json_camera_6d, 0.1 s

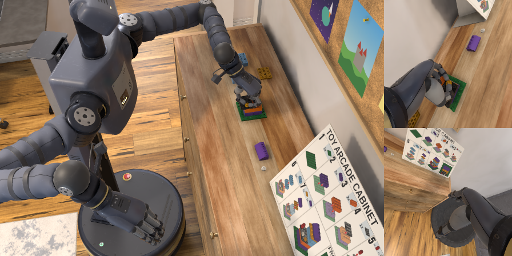R -132 230 1004, 4 64 77, 98 14 -17, 96, tips 15 -12 123, 21 106 124, 4 106 125, -13 107 122, -28 104 102. L 202 -81 1535, 4 64 77, -88 -33 33, 4, tips 18 -33 107, 19 -59 109, 6 -45 62, -10 -42 56, -22 -42 51. Base. Camera 1187, -4 -64 -77
{"right": {"position": [-0.132, 0.230, 1.004], "rotation": [0.218, -0.753, 0.620, 0.975, 0.141, -0.171], "gripper": 0.096, "thumb": [0.015, -0.012, 0.123], "index": [0.021, 0.106, 0.124], "middle": [0.004, 0.106, 0.125], "ring": [-0.013, 0.107, 0.122], "little": [-0.028, 0.104, 0.102]}, "left": {"position": [0.202, -0.081, 1.535], "rotation": [-0.464, 0.691, -0.554, -0.885, -0.333, 0.326], "gripper": 0.004, "thumb": [0.018, -0.033, 0.107], "index": [0.019, -0.059, 0.109], "middle": [0.006, -0.045, 0.062], "ring": [-0.010, -0.042, 0.056], "little": [-0.022, -0.042, 0.051]}, "base": [0.000, 0.000, 0.000]}

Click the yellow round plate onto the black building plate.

{"right": {"position": [-0.132, 0.230, 1.004], "rotation": [0.218, -0.753, 0.620, 0.975, 0.141, -0.171], "gripper": 0.096, "thumb": [0.015, -0.012, 0.123], "index": [0.021, 0.106, 0.124], "middle": [0.004, 0.106, 0.125], "ring": [-0.013, 0.107, 0.122], "little": [-0.028, 0.104, 0.102]}, "left": {"position": [0.202, -0.080, 1.536], "rotation": [-0.464, 0.691, -0.554, -0.885, -0.333, 0.326], "gripper": 0.000, "thumb": [0.018, -0.041, 0.103], "index": [0.020, -0.050, 0.104], "middle": [0.006, -0.045, 0.063], "ring": [-0.011, -0.043, 0.056], "little": [-0.022, -0.042, 0.051]}, "base": [0.000, 0.000, 0.000]}
